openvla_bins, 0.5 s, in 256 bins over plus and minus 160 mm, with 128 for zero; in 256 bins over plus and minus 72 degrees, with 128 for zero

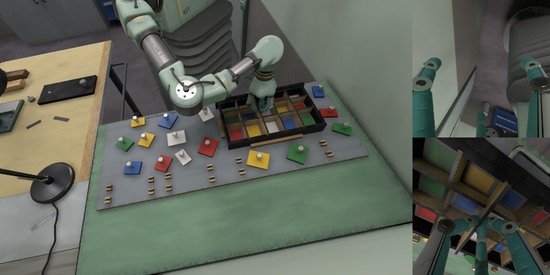R 210 -112 761, 11 62 78, 98 -20 2, 0, tips 0 -12 145, 4 4 145, -6 4 144. L 174 -538 687, 26 15 95, -52 85 1, 142, tips 0 82 147, 71 -41 147, -71 -41 147. Base. Camera 679, -11 -51 -85

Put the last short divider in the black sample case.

129 133 137 128 128 128 49 128 128 128 128 128 128 128 128 128 128 128 128 128 128 128 255 128 128 128 128 128 128 128 128 128 128 128 128
